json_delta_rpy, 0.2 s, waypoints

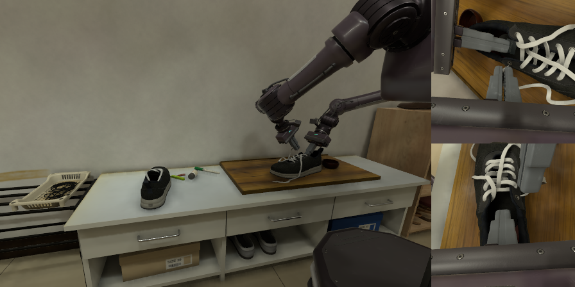R 496 15 507, -11 60 -79, 98 19 0, 0. L 523 61 541, -2 -63 -78, -29 75 -60, 2. Base. Camera -331 704 808, 94 -25 -25, -25 -97 2

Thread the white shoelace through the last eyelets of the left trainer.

{"right": {"position": {"x": -0.1, "y": -0.3, "z": 0.0}}, "left": {"position": {"x": 1.8, "y": 0.5, "z": -1.2}, "rotation": {"roll": -1.7, "pitch": 5.1, "yaw": -0.1}, "grip": 0.04}, "base": {"forward": 0.1, "left": 0.0, "turn_left": 0.0}}
